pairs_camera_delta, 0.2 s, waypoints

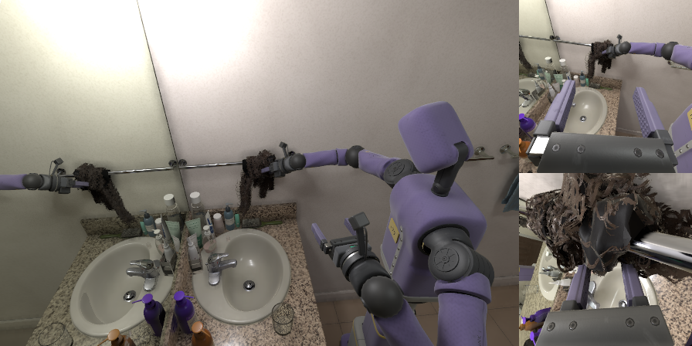R 36 -8 1267, -67 21 72, 74 8 67, 35. L 159 117 620, -24 -49 84, 97 -11 21, 68. Camera 1923, -5 -82 -57

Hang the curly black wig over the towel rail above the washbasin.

R: position x=+8 y=+1 z=-8 grip=+4 | L: position x=+0 y=+0 z=+0 rotation rx=+0.1 ry=+0.0 rz=+0.0
